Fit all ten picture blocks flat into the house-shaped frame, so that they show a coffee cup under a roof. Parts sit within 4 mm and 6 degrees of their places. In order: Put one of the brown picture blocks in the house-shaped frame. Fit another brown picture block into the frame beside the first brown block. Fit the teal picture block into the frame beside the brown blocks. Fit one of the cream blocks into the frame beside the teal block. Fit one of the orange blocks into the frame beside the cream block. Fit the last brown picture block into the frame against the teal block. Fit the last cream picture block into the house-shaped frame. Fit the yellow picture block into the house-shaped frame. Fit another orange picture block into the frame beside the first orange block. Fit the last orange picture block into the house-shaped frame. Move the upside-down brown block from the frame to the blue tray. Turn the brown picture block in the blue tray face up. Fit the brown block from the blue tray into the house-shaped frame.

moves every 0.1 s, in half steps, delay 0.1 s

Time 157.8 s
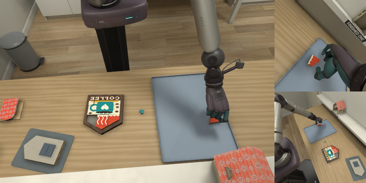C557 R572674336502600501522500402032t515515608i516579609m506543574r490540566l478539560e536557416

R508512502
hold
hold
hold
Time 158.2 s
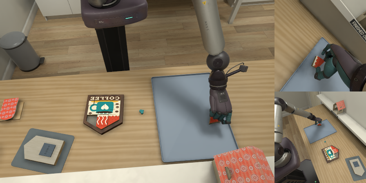C557 R575678337500600500520500402032t515515608i516579609m506543574r490540566l478539560e539562418

hold
hold
hold
R496496501
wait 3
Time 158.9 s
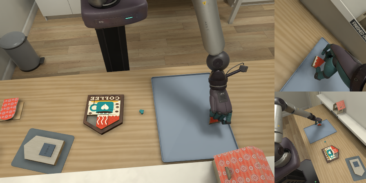C557 R575678337500600500521500402032t515515608i516579609m506543574r490540566l478539560e539562418

R496514499
R496530499
R496536499
R498532502
R498520502
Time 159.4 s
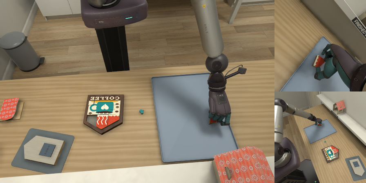C557 R575681336500600500521500402032t515515608i516579609m506543574r490540566l478539560e539565418

hold
hold
hold
hold
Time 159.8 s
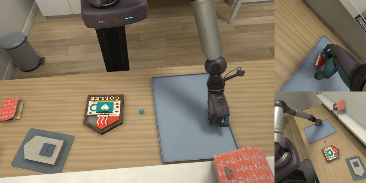C557 R575684336500600500521500402032t515515608i516579609m506543574r490540566l478539560e540567417

Rt501504499i500495499
R498498502500500502500
Rt501504499i500496499
Rt500501500i500497500
Rt500503499i500497499r500500499l500500499
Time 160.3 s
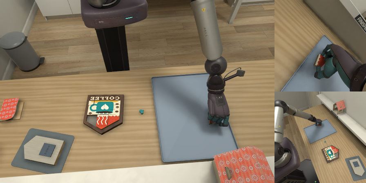C557 R575684336499600500521500402027t516518607i516575608m506543574r490540566l478539560e540567418

R498494502t500504499i501496499m500500497r500500497l501501498
R498472502500500498500l501500497
R491446502t500506498i501495498m500500497r500500497l501500497
R465424501500496498500i500494498m500500497r500500497
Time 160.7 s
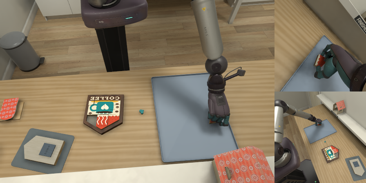C557 R575682336499600500521500402026t516518607i517575608m506543571r490540564l479539557e540567418

R431418499500488498500t501507499i501493498m500500497r500500497l500500498
R386428499500474498500i501492497m500500497r500500497l500500498
R350446498502460498500
R325466499502450498500t500508498i501492497m500500497r500501497l501501498e389394391
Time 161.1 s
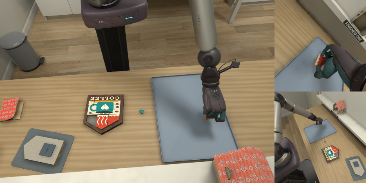C557 R564671336500600500528500404026t517518607i516575608m506543568r490540560l479539555e535553416

R314480501500442498500e371414376
R312490505500438498500i501492498m500500497l500501498e361436374
R311496507500436498500e353454376
R311498507502436498500m500501498r499501499l500501499e351470384
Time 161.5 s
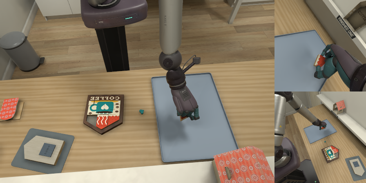C557 R536668335500600500555500416026t517518607i516575608m506543564r490541558l479540552e517538398

R312498505502438498500e355484397
R310498504502438498500e364496411
R308500504502438498500m500501499r500501499l500501499e377510421
R306502503502438498500e389522432
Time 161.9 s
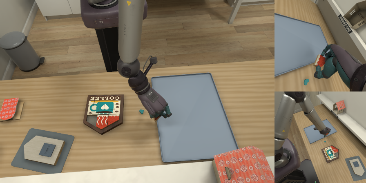C557 R508667335501600500579499439027t517518607i516575608m506544563r490541557l479541552e496534382

R304502503504438499500
R304502503504438501500
R304502505504438501500
R307508506502440500500
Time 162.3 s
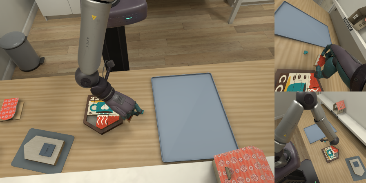C557 R479668335501600501595499468027t517518607i516575608m506545562r490542556l478542551e479538372

R316512503502446500500
R336522503502458500500
R363532502502470500500
R406542504
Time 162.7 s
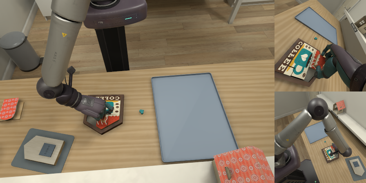C557 R451670335501600502600499495027t517518607i516575608m506545562r490542556l478542551e465546365

R444544504
R473534503
R489520502
hold
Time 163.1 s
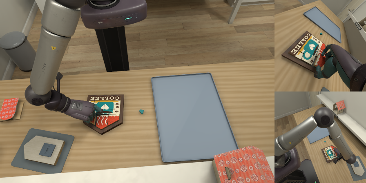C557 R442676336501600503600499500027t517518607i516575608m506545562r490542556l478542551e457555361

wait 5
R502500502
R504500503
hold
hold
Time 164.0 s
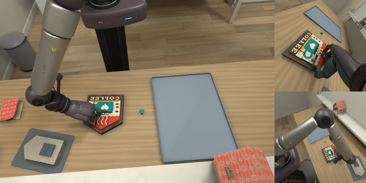C557 R442677336501600503600499500027t517518607i516575608m506545562r490542556l478542551e457556361

Rt499508497r500501499
hold
hold
R498500502
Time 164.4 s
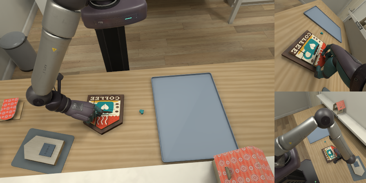C557 R442677336501600503600499500027t516519607i516575608m506545562r490543556l478542551e457556361

R496502499500498500500
R496504499
R498506500
R500508502
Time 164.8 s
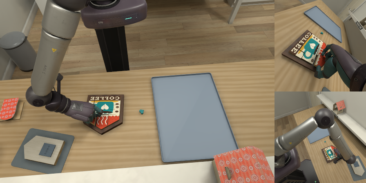C557 R442677335501600503600499500027t516519607i516575608m506545562r490543556l478542551e457556360

R503510507
R507510507
R507512507
R505512505
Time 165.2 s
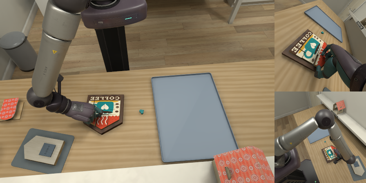C557 R442679336501600503600499501027t516519607i516575608m506545562r490543556l478542551e457557360

R499514504
R496512501
R494508501
hold
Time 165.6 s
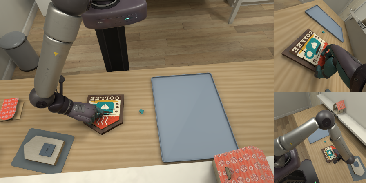C557 R442681336501600503600499501027t516519607i516575608m506545562r490543556l478542551e457559360

hold
hold
Rt499506499i501493498
R500498502t500502499i501497499
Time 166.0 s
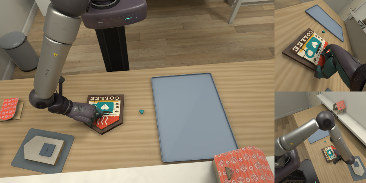C557 R442682336501600503600499501027t516519607i516576608m506545562r490543556l478542551e456559359

R500496502t499499500i500501500
R500492502t499497501i499503500
R500470502500502500500t500496502i499504500
R500446502504510499500t500497501m500499504r500499504l500499503
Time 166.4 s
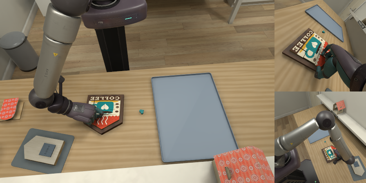C557 R442681336501600503600499501030t515517607i516577608m506545562r490543556l478542551e456559359

R498426500513538498500m500498507r500499503
R496418501523568496500m500499508r500498506l501498506
R489416504530592493500m500500506r500499504l500499503
R480422508531602490500m500500505r500500504l500500503
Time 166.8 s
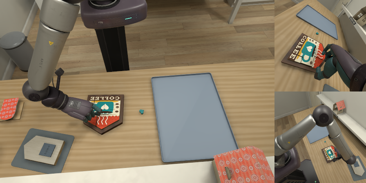C557 R442671336503600509598499480032t516515608i516579608m506543570r490541561l478540556e458552362

R466440518527596487500i500499500r500500503l500500502
R456462526523584486500
R461482523514556489500r500500502
Rr500500502l500500501
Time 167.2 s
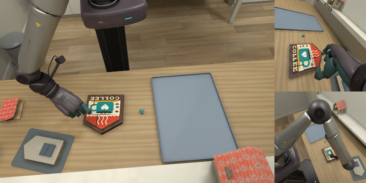C557 R437662339516597519576500435031t516515608i516579608m506543574r490541565l478540558e455544366

R491498506503512496500
R497498504r500499501
Rl501499501
hold
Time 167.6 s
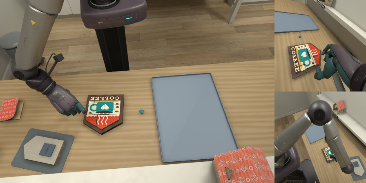C557 R435661340520596520570500429031t516515608i516579608m506543574r490540566l478540559e452543366

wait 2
R503476517t500495508i499509513
R506454532t500487515i499522517
R510434545t500476513i500524511
R511434547t498480506
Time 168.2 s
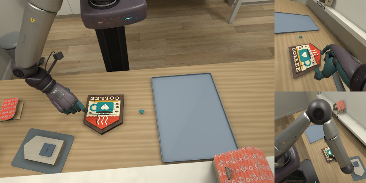C557 R436659342520596520570500429044t516509617i514592623m506543574r490540567l479539560e453541368

R510450534t501488501i501504499
Rt500495499
hold
hold
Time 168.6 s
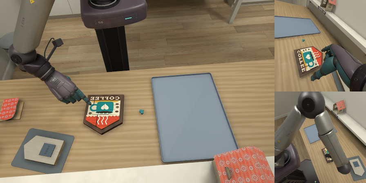C557 R437651347520596519570500429071t516488623i515605624m506543574r490540567l479539560e455533373

hold
R511506508500506500500t500509502i500495502
R520512512498510500500t500516502i500489502
R532518516498514500500i500489501
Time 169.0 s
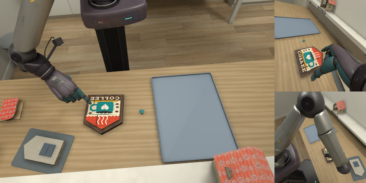C557 R438651348520596519569500428066t515492624i515602625m506543574r490540567l479539560e456533373

R537522519496516499500i500488496
R548528524494526497500i500490491
R559532530491538496500t500500497i501487483
R569536534489548494500t500505493i501489486
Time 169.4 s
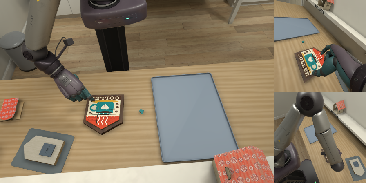C557 R444654350523596515562497421045t515504625i515584619m506543574r490540567l479539560e457532373

R570538536487552493500t500510485i501490492
R570538538487552491500t500510484i501490498
R566540537487550491500t501510489i501495500
R564540537487548491500t501510495i500495500
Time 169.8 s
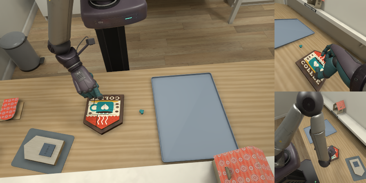C557 R455660355529596502539490408027t516515609i517570608m506543574r490540567l479539560e458533373

R561542534487548491500t501510498i500496500e518564457
R552542528489542492500t500501499i500499499r500500499
R540542524491536492500t500500499i501497498m500500499r500501498l500500499
R531540518491530492500t500501500i500499500m500500501r500501500l500501500
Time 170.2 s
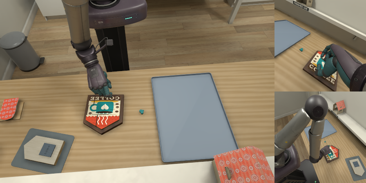C557 R465666359533594488515483403017t517523606i517567607m506543574r490540566l479539560e460541367

R527540517493526493500t501503500m500500501l500500501
R520536514495518495500t501504500r500500501l500500501
R510532510t500501500i500499500
R505528505498506500500t500503499i501496499m500500498r500500498l500500498
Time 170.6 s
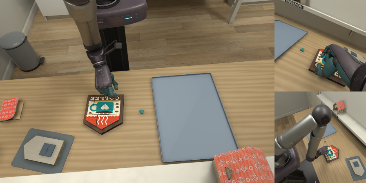C557 R469672361534592481502479402013t517527606i517566607m506543574r490541566l479539560e460553362

R502526502t500501500i500499500m500501500r500500499l500500499
R502518502t500504499i500497499m500500499r500500499l500500499
Rt500500501i499502501m500500501r500500501l500500501
Rt500500501
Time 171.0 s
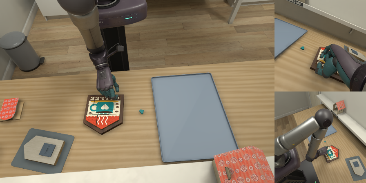C557 R470676361534592480500479402009t517529605i518563607m506543573r490541565l478539559e460558360

hold
hold
R498512500
R498524498498500498500
R500532498
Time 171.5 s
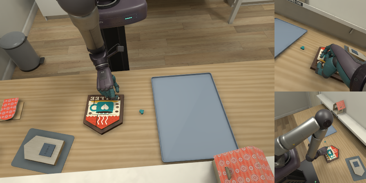C557 R470677361534592480500479402011t517529607i517565608m506543574r490541566l478539560e460559359

R500532500
R500522498
R499512496
R500504492
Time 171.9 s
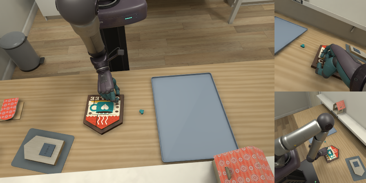C557 R470682361535592479500478402011t517529607i517565608m506543574r490541566l478539560e459565358

R498500489
hold
hold
R499498506
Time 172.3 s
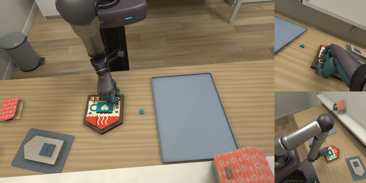C557 R470682359535592479500478402011t517528607i517565608m506543574r490541566l478539560e459565358

R498496512
R491490515
R479484512
R462484507
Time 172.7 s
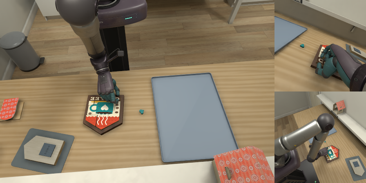C557 R469682360535592479500478402011t517529607i517565608m506543574r490541566l478539560e459565358

R446488504
R441496501
R443502497
R460504496e486502497
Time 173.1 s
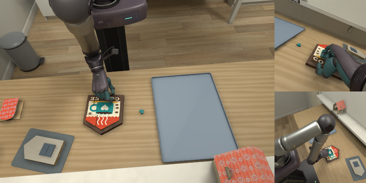C557 R463680361535592479500478402011t517529607i517565608m506543574r490541566l478539560e455564358

R478502498e494502499
hold
hold
hold
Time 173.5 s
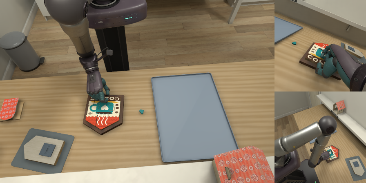C557 R458680360535592479500478402011t517529607i517565608m506543574r490541566l478539560e453564358

R500502502t500498500i500502500
R502506502
R502510502
R502510502
R500508502
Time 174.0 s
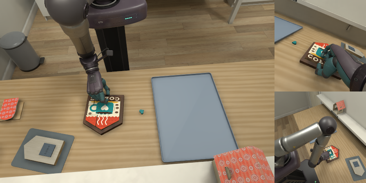C557 R458681360535592479500478402014t517527607i517567608m506543574r490541566l478539560e452565358

R500506502
R500506502
hold
hold
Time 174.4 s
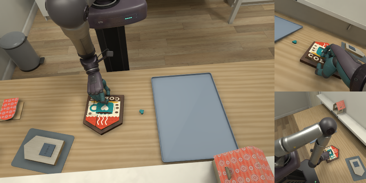C557 R458683360535592479500478402014t517527607i517567608m506543574r490541566l478539560e452567357

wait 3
R498502502
Ri500499500
hold
hold
R500502502502500502500t500501500i500499500
R500502502501502504500t500504499i500497499m500500498r500500498l501500498
Rm500500497r500500497l501500497
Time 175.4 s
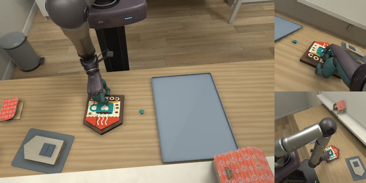C557 R458683360534592480500478402013t518527606i518566607m506543574r490541566l478539560e452567357

Rt500504499i501497499m500500497
Rm500500497r500500497l501500497
Rm500500497r500500497
Rm500500497l500500498
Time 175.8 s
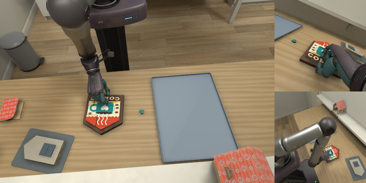C557 R458683360533592480499479402009t518530606i518565607m506544570r490540562l479539556e453567357

Rm500500497r500500497l500500498
Rm500500497l500501498
Rm500500497r499501498
hold
Rm500501499l500501499
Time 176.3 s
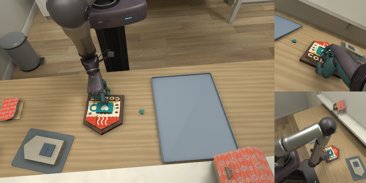C557 R458683360533592480499479402009t518530606i518565607m507544565r490541558l479540553e453567357

Rr500501499
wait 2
R500500500
R500498500
R500496500
R500494500t500503499i500496499
R498492500t500502499i500497500r500501500
R498490500t500501500m500500501l500500501
